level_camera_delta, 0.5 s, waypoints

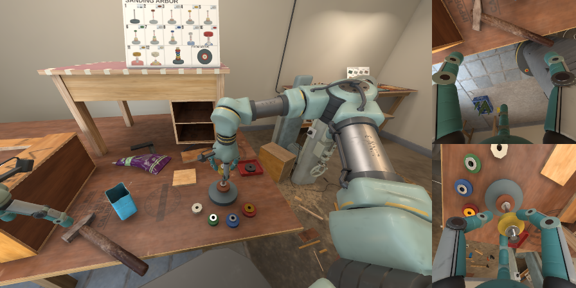R 33 386 402, 0 99 11, -3 -11 99, 48, tips 0 -30 146, 29 16 147, -29 16 147. L -401 315 135, 0 100 0, 91 0 42, 142, tips 0 82 147, 71 -41 147, -71 -41 147. Base. Head -25 33. Camera 1300, 0 55 84, 100 0 0

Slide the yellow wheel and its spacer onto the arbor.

R499577499529500501486t500495500i484500495m516499495 L500500500500500500500 B500500500
